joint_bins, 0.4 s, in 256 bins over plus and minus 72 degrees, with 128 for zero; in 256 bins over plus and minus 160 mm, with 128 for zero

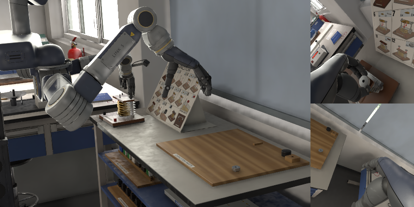R joints 90 91 -48 93 82 -97 14, 401 -491 359, 0 0 -100, 97 -26 0, 96, tips 15 -12 123, 21 106 124, 4 106 125, -13 107 122, -28 104 102. L joints 55 77 -76 68 37 -88 74, 580 486 139, -1 0 -100, -40 -92 1, 21, tips 16 -28 124, 24 -64 125, 6 -65 125, -10 -40 63, -21 -39 57. Torso joints 616. Base. Camera -169 -1663 651, 37 90 -24, 92 -39 -5

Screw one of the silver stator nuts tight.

128 128 128 128 128 128 128 255 128 128 128 128 128 128 128 128 128 128 128 128 128 128 128 148 126 130 133 164 167 41 14 128 123 126 128 131 127 128 130 127 128 128 125 128 128 126 128 128 128 128
